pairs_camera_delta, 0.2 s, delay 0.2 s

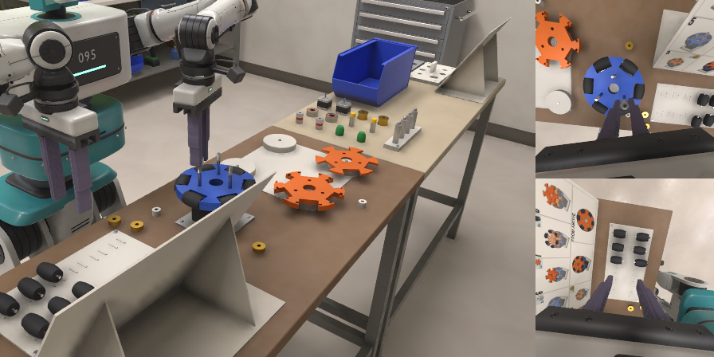R -333 33 873, -6 87 48, -83 -31 46, 55. L -144 -44 1078, -6 88 48, -31 44 -84, 19. Base. Camera 1520, 6 -87 -48

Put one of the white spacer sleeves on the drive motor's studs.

L: position x=-1 y=+21 z=+11 grip=-7 | base forward=+0 left=+0 turn_left=+0.0
